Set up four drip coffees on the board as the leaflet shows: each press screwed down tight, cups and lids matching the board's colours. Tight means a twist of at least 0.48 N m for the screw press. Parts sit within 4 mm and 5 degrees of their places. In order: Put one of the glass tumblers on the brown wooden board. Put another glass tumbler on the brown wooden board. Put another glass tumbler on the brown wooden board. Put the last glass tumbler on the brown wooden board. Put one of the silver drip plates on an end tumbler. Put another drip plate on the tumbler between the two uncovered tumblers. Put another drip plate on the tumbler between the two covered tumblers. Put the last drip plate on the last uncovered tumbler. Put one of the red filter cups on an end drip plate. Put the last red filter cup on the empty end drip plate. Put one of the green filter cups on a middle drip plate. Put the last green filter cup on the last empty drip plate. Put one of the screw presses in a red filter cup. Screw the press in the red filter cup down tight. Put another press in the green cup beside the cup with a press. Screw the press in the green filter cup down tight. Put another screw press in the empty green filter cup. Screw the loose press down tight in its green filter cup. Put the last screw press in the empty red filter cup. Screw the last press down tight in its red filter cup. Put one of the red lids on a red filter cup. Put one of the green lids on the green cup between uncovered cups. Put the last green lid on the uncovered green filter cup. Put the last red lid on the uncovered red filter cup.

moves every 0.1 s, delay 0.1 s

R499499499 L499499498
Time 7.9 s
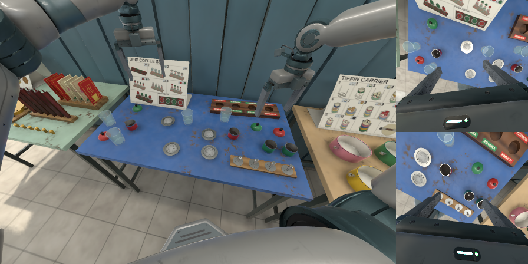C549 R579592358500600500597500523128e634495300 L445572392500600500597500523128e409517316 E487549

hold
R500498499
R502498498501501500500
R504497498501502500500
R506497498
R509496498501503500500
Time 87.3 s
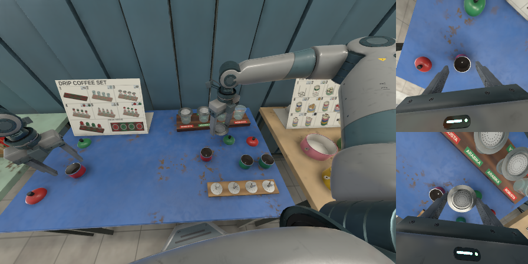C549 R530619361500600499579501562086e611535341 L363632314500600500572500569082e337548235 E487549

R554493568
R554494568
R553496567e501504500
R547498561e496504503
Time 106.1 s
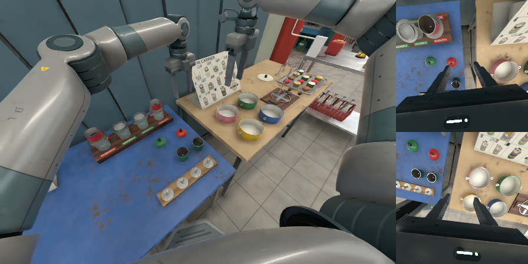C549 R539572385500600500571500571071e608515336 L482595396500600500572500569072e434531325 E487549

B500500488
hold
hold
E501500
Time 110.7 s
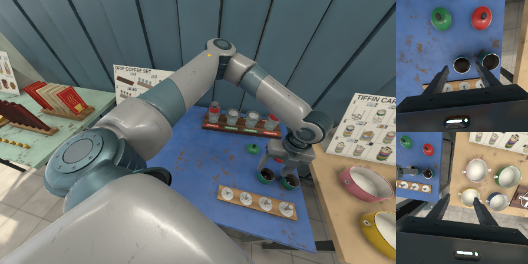C549 R652573283500600500598500479071e648515198 L576632311500600500597500477082e516543367 E544549

L498529498
L499526499
L498521500
L499512500
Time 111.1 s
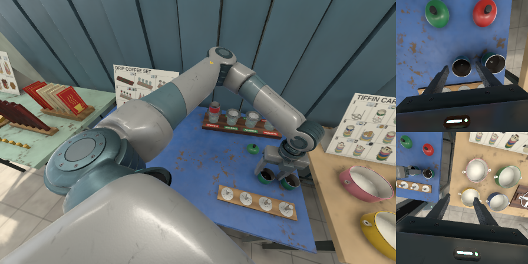C549 R652573283500600500598500479071e648515198 L576642310499600500597501477082e518550366 E544549

L499505500500500500469
L499501499
hold
hold
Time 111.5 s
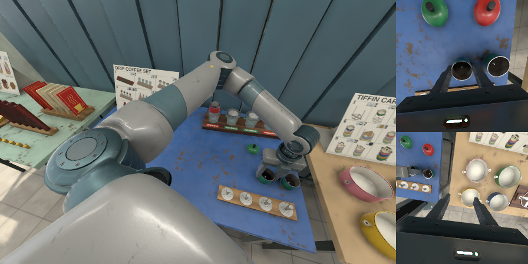C549 R652572283500600500598500479071e648515198 L576644310499600500597501477058e518552366 E544549

L499498500
L499493500500500499492
Re500500503 L498486502e498489501
L495472511
L492461523500500500500
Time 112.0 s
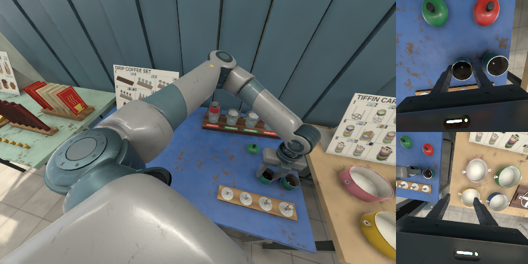C549 R652573283500600500598500479071e648515198 L576643310500600500597500477058e517550366 E544549

L487454542
L482455558
L478459571
L477464576e441480521
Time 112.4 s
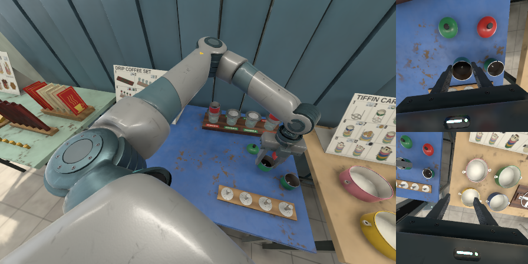C549 R652573283500600500598500479071e648515198 L573629321500600500597500476058e507541371 E544549

L476469578
L476472579
L476475580
L476477581
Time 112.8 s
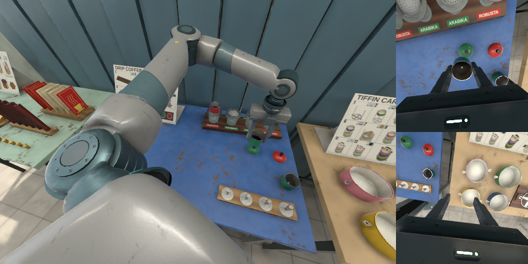C549 R652573283500600500598500479071e648515198 L564617350500600499597500476058e483535379 E544549

L476481582e462497506
L476484580e468498504
L478488573e476501503
L481492562e484503502
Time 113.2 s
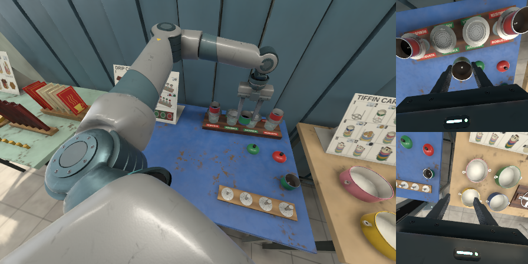C549 R652572283500600500598500479071e648515198 L558612374500600499597500476058e473535380 E544549

L486497546
L490501531
L495503517
L497503509
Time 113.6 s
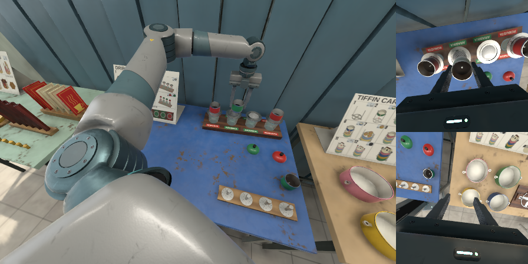C549 R652573283500600500598500479071e648515198 L552611392500600499597500476058e468536381 E544549

hold
L499500501
L499500499
hold
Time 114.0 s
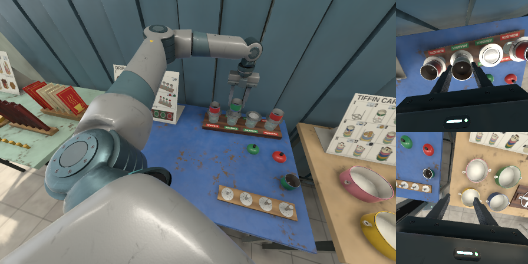C549 R652573283500600500598500479071e648515198 L552612394500600500597500477058e467537381 E544549

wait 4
L500498498
hold
hold
hold
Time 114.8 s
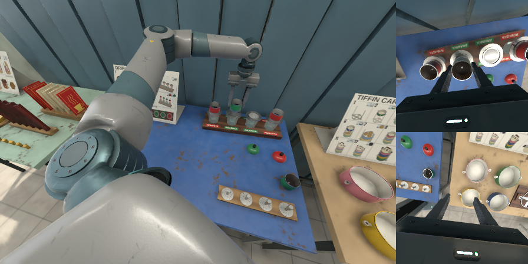C549 R652573283500600500598500479071e648515198 L552612394500600500597500477058e467537381 E544549

hold
L499506500
L499513500
L499519500
L499520500
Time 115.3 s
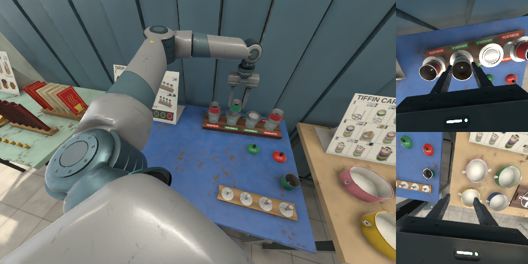C549 R652573283500600500598500479071e648515198 L552613394500600500597500477058e468537381 E544549

L499517500
L499512499
L499507499
hold
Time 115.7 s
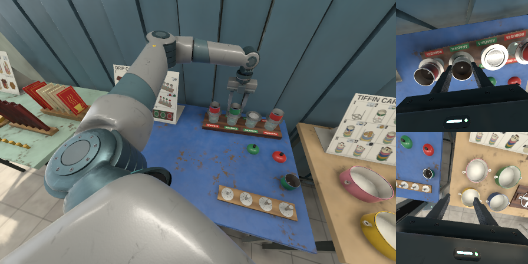C549 R652573283500600500598500479071e648515198 L552620394500600500597500477058e468541381 E544549

hold
hold
L499499499500500500514
hold
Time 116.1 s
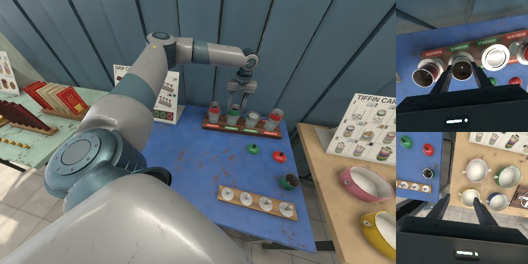C549 R652573283500600500598500479071e648515198 L552621394500600500597500477059e468541381 E544549

hold
hold
L499496499
L499485500
L500472498e503485498
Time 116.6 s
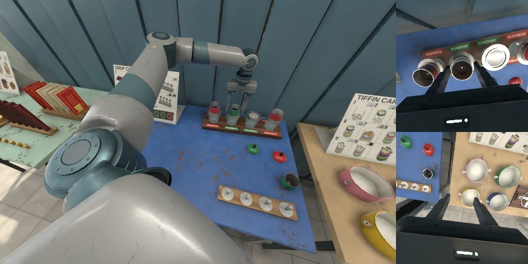C549 R652573283500600500598500479071e648515198 L551620394500600500597500477072e468541381 E544549

L505464490
L511463477
L522471458
L531481442500500500510
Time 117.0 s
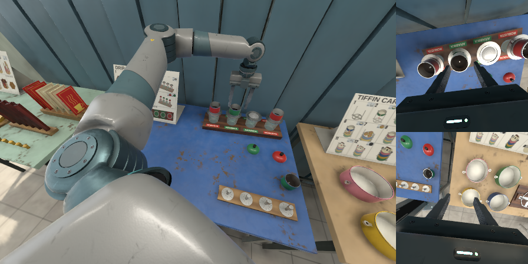C549 R652572283500600500598500479071e649515198 L554609390500600500597500477072e468536380 E544549

L537493429e541491493
L539501424e547494491
L539507423e553495488
L540512423e558500485
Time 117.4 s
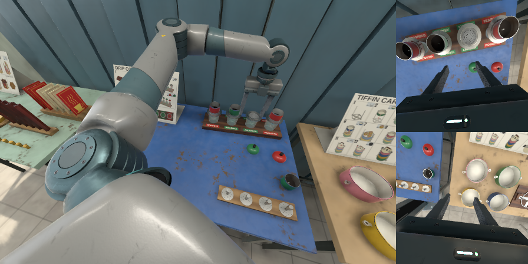C549 R652573283500600500598500479071e648515198 L568607365500600501597500477082e484531378 E544549

L539515423e560502482
L539518424
L539520424
L538522425
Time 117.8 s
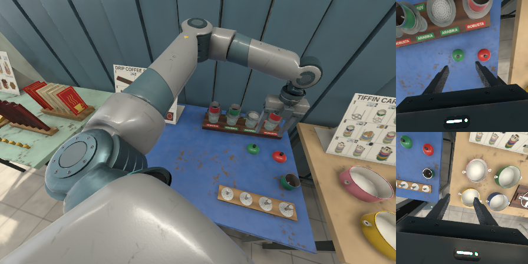C549 R652573283500600500598500479071e648515198 L580612343499600501597501477082e499531373 E544549

L538525426e563515468
L537527428e562517464
L534530433e557518463
L530532441
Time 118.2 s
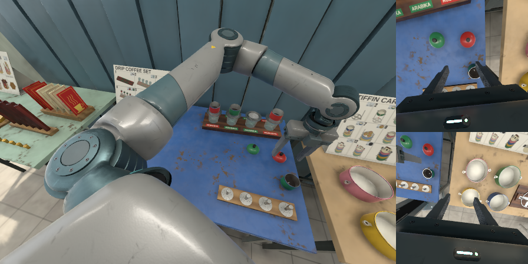C549 R652573283500600500598500479071e648515198 L594622316499600500597501477082e524537360 E544549

L521529458
L513523474
L505514488
hold
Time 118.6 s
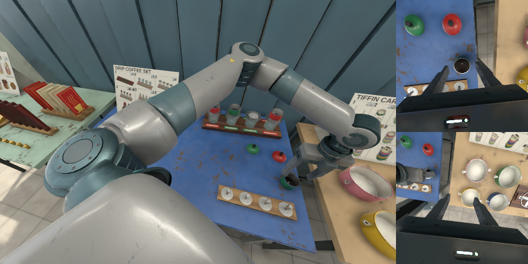C549 R652573283500600500598500479071e648515199 L600630305499600500597501477082e533542354 E544549

hold
hold
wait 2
L498499500
L497499501
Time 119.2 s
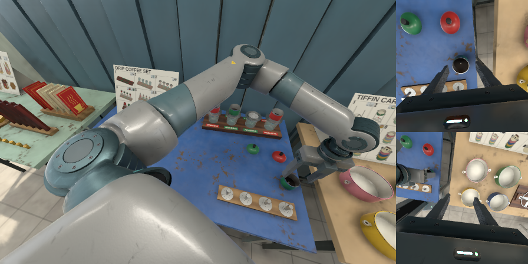C549 R652573283500600500598500479071e648515198 L601632304500600500597500477082e534543353 E544549

hold
hold
hold
hold
L497507498
